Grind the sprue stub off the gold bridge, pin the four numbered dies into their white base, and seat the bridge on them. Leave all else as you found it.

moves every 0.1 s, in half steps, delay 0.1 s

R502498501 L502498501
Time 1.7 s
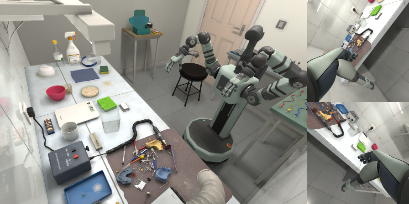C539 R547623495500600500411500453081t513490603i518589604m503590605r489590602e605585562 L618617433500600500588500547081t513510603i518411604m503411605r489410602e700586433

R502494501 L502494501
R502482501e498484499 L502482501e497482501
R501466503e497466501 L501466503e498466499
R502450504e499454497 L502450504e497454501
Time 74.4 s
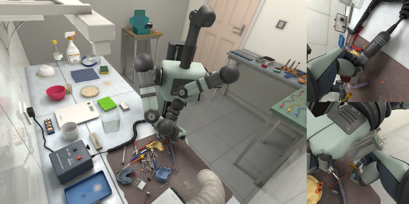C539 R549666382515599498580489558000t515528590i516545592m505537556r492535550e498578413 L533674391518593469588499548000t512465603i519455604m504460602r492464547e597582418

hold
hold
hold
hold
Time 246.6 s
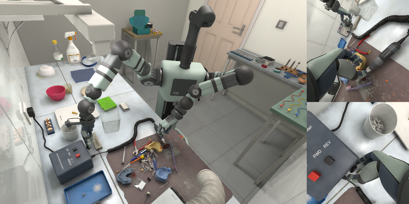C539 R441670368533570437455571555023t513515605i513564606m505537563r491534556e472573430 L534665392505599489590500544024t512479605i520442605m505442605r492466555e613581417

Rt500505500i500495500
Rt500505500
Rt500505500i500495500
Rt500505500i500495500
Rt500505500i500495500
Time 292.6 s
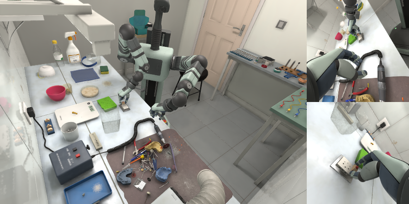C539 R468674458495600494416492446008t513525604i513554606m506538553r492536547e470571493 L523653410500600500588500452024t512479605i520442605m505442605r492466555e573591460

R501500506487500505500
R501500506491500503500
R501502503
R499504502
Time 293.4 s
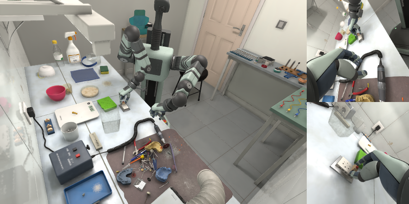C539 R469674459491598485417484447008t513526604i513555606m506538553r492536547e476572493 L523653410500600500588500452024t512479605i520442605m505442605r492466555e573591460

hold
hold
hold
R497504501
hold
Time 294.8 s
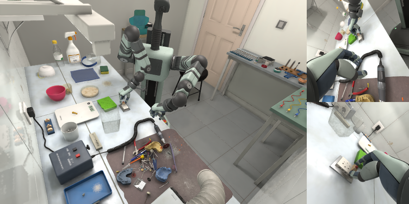C539 R468674459491598485417484447009t514525604i514555606m506538553r492536547e476572493 L523653410500600500588500452024t512479605i520442605m505442605r492466555e573591460

R499500502t500499500
R497498501504498501500t500499500i501500500
R497496498508498498500i500501500
R497492498509498497500t500498500i500502500
R497490498511498495500
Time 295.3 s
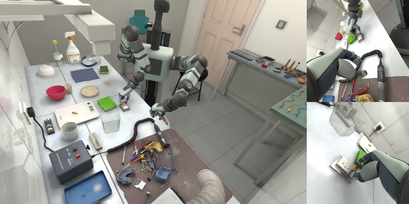C539 R468674459491599488417486446012t513522605i515556606m506538553r492536547e475572493 L523653410500600500588500452024t512479605i520442605m505442605r492466555e573591460

R497488501509498497500
R497490501508498498500
R499494502506500499500
Rt501500499
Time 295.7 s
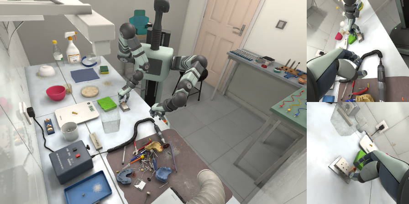C539 R468672458494600495418492444015t513520605i515558606m506538553r492536547e470569494 L523653410500600500588500452024t512479605i520442605m505442605r492466555e573591460

hold
Rt500501500
R501498503t499501500i498497499m500499509r500498508
R501496503t499503500i498494499
R501496503t499504500
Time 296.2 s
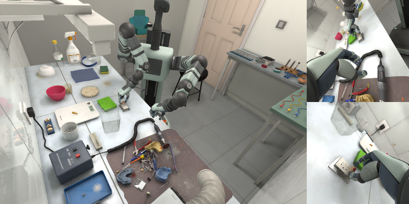C539 R468672458494600496418493444014t514521604i514558606m506537555r492535549e469569495 L523653410500600500588500452024t512479605i520442605m505442605r492466555e573591460

R501496503i500496500
Rt499503500i500496500
R499502504499500502500t500504500i501496500
R499506504498500503500i500496500
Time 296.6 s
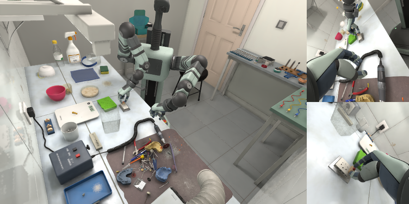C539 R468671458494600496418493444007t513524604i513552605m506537562r492534555e469569495 L523653410500600500588500452024t512479605i520442605m505442605r492466555e573591460

R501508503498500503500i500497499
R501510503498500503500t501505498i501493497m500500499r500500499e507514486
Rm500500498r500500498
hold
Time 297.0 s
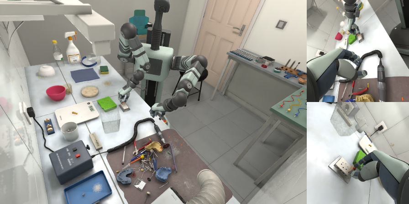C539 R468671459491599494418490444005t512526604i513551605m506537562r492534555e471570494 L523653410500600500588500452024t512479605i520442605m505442605r492466555e573591460

Rm500500498r500500498
hold
hold
R502508504498498503500
R504508505495498507500
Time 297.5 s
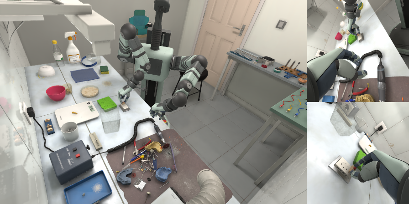C539 R468672459491599494418489444005t513527603i513551605m506537559r492534553e471570494 L523654410500600500588500452024t512479605i520442605m505442605r492466555e573591460

R504510505495500507500
R501510503
hold
hold
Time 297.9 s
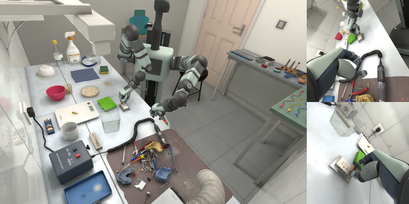C539 R469672459487599491418484444005t513527603i513552605m506537559r492534552e475571493 L523653410500600500588500452024t512479605i520442605m505442605r492466555e573591460

R501510503t500503500i501492498m500500499
R503512502
R502514504
R501514503
R502512504t501504499i502490497
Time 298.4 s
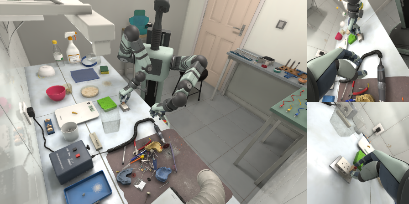C539 R469673459487599491418484445006t512526604i513553605m506537559r492534552e476572493 L523654410500600500588500452024t512479605i520442605m505442605r492466555e573591460

hold
hold
hold
R501506503t500502500i500495499
R499502502t500501500i499500500
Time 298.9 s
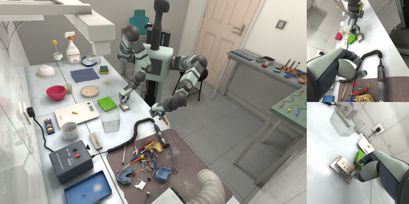C539 R469673459487599491418484445007t512526604i513553605m506537559r492534552e476572493 L523653410500600500588500452024t512479605i520442605m505442605r492466555e573591460

R499498502t500499500i500501500
R497494501500500500500
R497490501t500499500i500501500
R496486499t500499500i500502500
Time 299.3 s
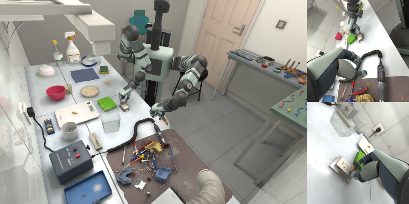C539 R468672458487599491418484444009t512524604i513554605m506537559r492534552e475572493 L523654410500600500588500452024t512479605i520442605m505442605r492466555e573591460

Rt500499500
R498496503i500502500m500500502r500500501
Rt501498500r500500502
hold
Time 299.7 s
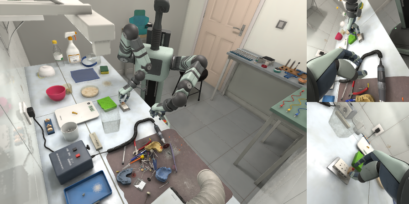C539 R468671458487599491418484444010t512524604i513556605m506537559r492534553e474570494 L523653410500600500588500452024t512479605i520442605m505442605r492466555e573591460

Rt501501500i500498500m499500503r500500502
Rt500504500i500495500
hold
Rt500504500i500495500
Rt500503500i500495500
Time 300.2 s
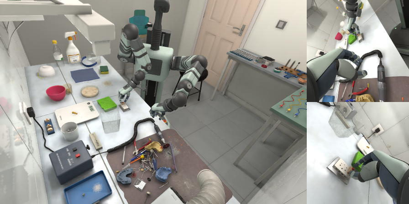C539 R468671458487599491418484444007t513525604i513553605m505537563r492534555e474570495 L523653410500600500588500452024t512479605i520442605m505442605r492466555e573591460

Rt500503500i501495500
Rt500503500i501495500
Rt500503500i501496500
Rt500503500i500500499
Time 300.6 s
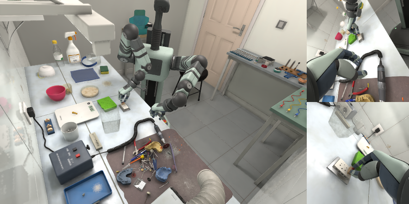C539 R468671458487599491418484444001t513529604i514549606m505537563r492534555e474570494 L523653410500600500588500452024t512479605i520442605m505442605r492466555e573591460

Rt500504500
hold
Rt500506498i501490498m500500499
Ri501490498m501500498r500500499
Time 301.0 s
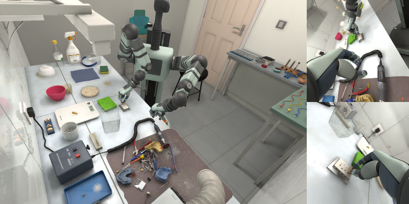C539 R468670458487599491418484444000t513531605i514549605m505537563r492534555e474570495 L523653410500600500588500452024t512479605i520442605m505442605r492466555e573591460

Rm501500497r500500498
hold
Rm500500498r500500498
R501504503
hold
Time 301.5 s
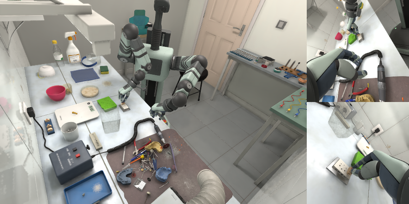C539 R468670458487599491418484444000t513533603i514545605m505537559r492534553e474570495 L523653410500600500588500452024t512479605i520442605m505442605r492466555e573591460

hold
R501508503
R502512504
R502514504
R502518504
R502520504
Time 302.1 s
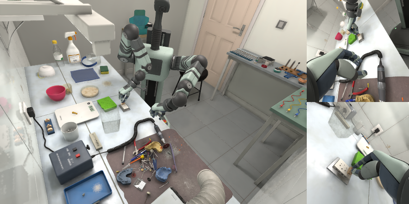C539 R468670458487599490418483445000t512534603i514546605m505537559r492534552e475570494 L523653410500600500588500452024t512479605i520442605m505442605r492466555e573591460

R502522504
hold
hold
hold
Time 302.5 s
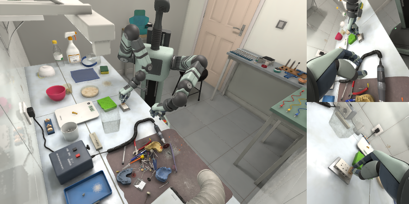C539 R469671458487599490418483445000t512535602i513549606m505537559r492534552e475571494 L523653410500600500588500452024t512479605i520442605m505442605r492466555e573591460

hold
R498518506
R500518507
R502520508
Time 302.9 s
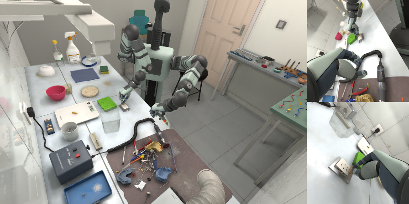C539 R469671458487599490418483445000t512535602i513549606m505537559r492534552e475571494 L523654410500600500588500452024t512479605i520442605m505442605r492466555e573591460

R502520508
hold
hold
R499510504504498498500t501501500i501491497
R496506502505498496500t501494501i501499498m500500501r500500501
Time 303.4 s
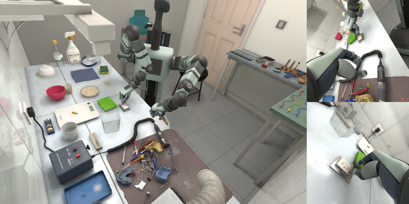C539 R469672459487599490418483445000t512535603i513549606m505537559r492534552e476571494 L523653410500600500588500452024t512479605i520442605m505442605r492466555e573591460

R494500501503498495500t501486502i500508499m500500502r500500503
R494494501503498495500t501484502i500512500
R497482501t500485501i499513500m500500502
R494472498t500493500i499507500
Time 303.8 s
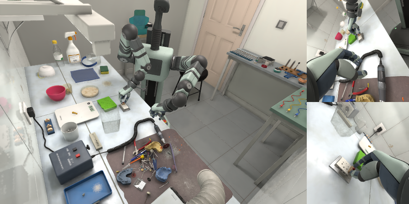C539 R469671459490599493419487443009t513524604i513555605m505537561r492534555e473570494 L523654410500600500588500452024t512479605i520442605m505442605r492466555e573591460

R477462487
R456456472i500499500
R434468455502500497500i500499500
R419486442
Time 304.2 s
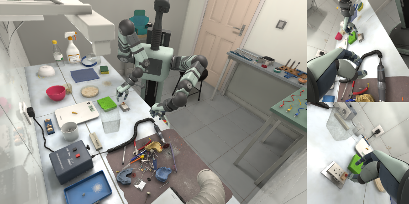C539 R464664455490599493419488443020t513517604i513562605m505537562r492534555e466566498 L523653410500600500588500452024t512479605i520442605m505442605r492466555e573591460

R409498435502500497500
R409500435502500497500
R409500435
R411500436499500497500
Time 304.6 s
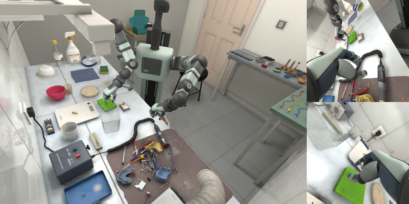C539 R447663442493600496419492443019t513517604i513561605m505537562r492534555e451567497 L523654410500600500588500452024t512479605i520442605m505442605r492466555e573591460

R411502436501500496500
R411502436502500497500
R412502434502500497500
R412500434
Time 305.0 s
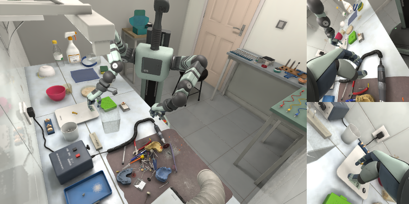C539 R428663429495600497418495443019t513517604i513561605m505537562r492534555e440572494 L522653410500600500588500452024t512479605i520442605m505442605r492466555e573591460

R411500436501500498500
R412500437502498497500
R413502435501498496500
R413502435499500497500
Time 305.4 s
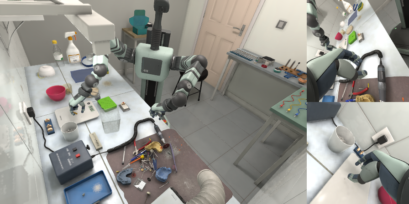C539 R409664415498600499418498442019t513517604i513561605m505537562r492534555e434580489 L522653410500600500588500452024t512479605i520442605m505442605r492466555e573591460

R415504437499500497500
R420510440501500498500
R431518448
R445526457498500499500
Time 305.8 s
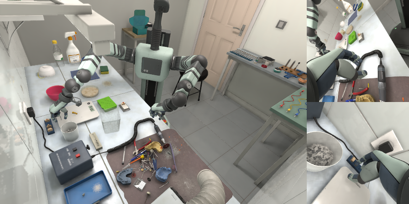C539 R393665403500600500418500442019t513517604i513561605m505537562r492534555e432595481 L522653410500600500588500452024t512479605i520442605m505442605r492466555e573591460

R459528472
R475524483
R490512493
hold
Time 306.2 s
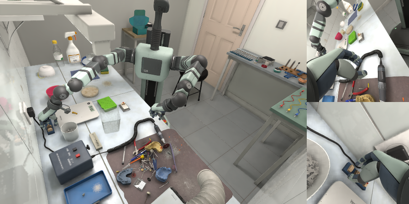C539 R381672395501600501418501442019t513517604i513561605m505537562r492534555e433614474 L522654410500600500588500452024t512479605i520442605m505442605r492466555e573591460

hold
hold
hold
hold
R502496508
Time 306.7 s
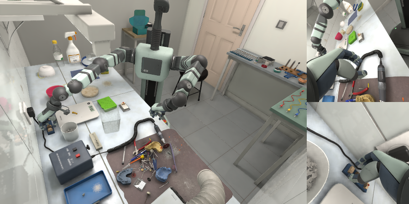C539 R381672394500600500418500442019t513517604i513561605m505537562r492534555e433616474 L522653410500600500588500452024t512479605i520442605m505442605r492466555e574591460

R503496509
hold
hold
R503498507
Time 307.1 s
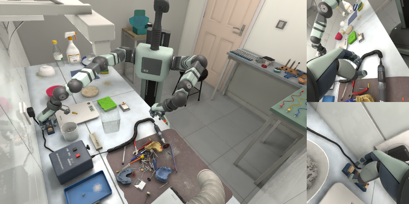C539 R381672395500600500418500442019t513517604i513561605m505537562r492534555e433614474 L522653410500600500588500452024t512479605i520442605m505442605r492466555e573591460

hold
R501500506
R499508504
R499514502
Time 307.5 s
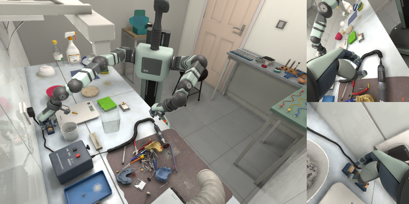C539 R381672395500600500418500442019t513517604i513561605m505537562r492534555e433614474 L522653410500600500588500452024t512479605i520442605m505442605r492466555e573591460

R499516502
R501512503
hold
R503500507
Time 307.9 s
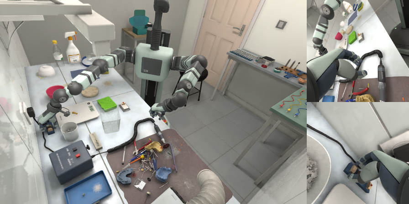C539 R381675394500600500418500442019t513517604i513561605m505537562r492534555e433618474 L522654410500600500588500452024t512479605i520442605m505442605r492466555e573591460

hold
hold
Rt500503500i500497500
Rt500505500i500495500
Ri500495500
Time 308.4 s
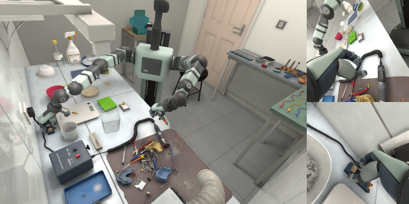C539 R381676394500600500418500442018t513518604i513560605m505537562r492534555e433618474 L522653410500600500588500452024t512479605i520442605m505442605r492466555e573591460

Rt500504500i500495500
Rt500504500i500495500
Rt500504500i500495500
Rt500499500i500498500
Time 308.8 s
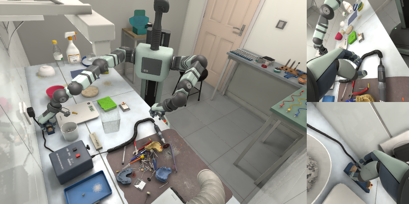C539 R381676394500600500418500442011t513523604i513555606m506537562r492534555e433618474 L522653410500600500588500452024t512479605i520442605m505442605r492466555e573591460

Rt500504499i501494498r500500499
Rt501508498i502490497m500500497r500500497
Rt501511497
Rt501511497i501491497
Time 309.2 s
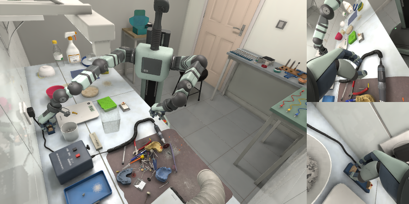C539 R381676394500600500418500442010t513522604i513553605m506537561r492534554e433618474 L522653410500600500588500452024t512479605i520442605m505442605r492466555e573591460

Rm500500497r500500498
Rr500500498
Rm500500497r500500498
hold
Rm500500498r500500498
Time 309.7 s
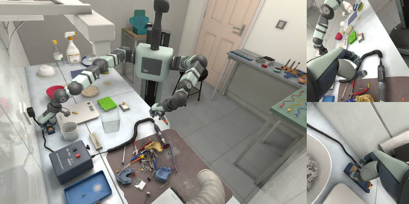C539 R381676394500600500418500442009t513523604i513553605m506537557r492534551e433618474 L522653410500600500588500452024t512479605i520442605m505442605r492466555e573591460

R501496506
R501494506m500500498r500501498
R503490507
R504488505
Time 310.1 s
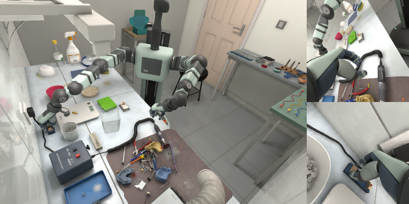C539 R381675394500600500418500442009t513523604i513553605m506537554r492534549e432618474 L522653410500600500588500452024t512479605i520442605m505442605r492466555e573591460

R504486505m500501498r500501499
R502488504
R503488507
R506490509
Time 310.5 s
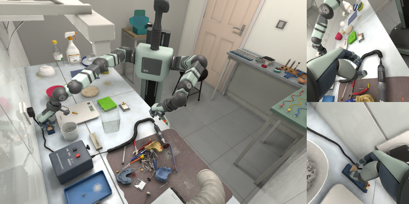C539 R381673394500600500418500442010t513523604i513553605m506538553r492536548e433617474 L522653410500600500588500452024t512479605i520442605m505442605r492466555e573591460

R509488511
R514486515
R514486515
R509490511
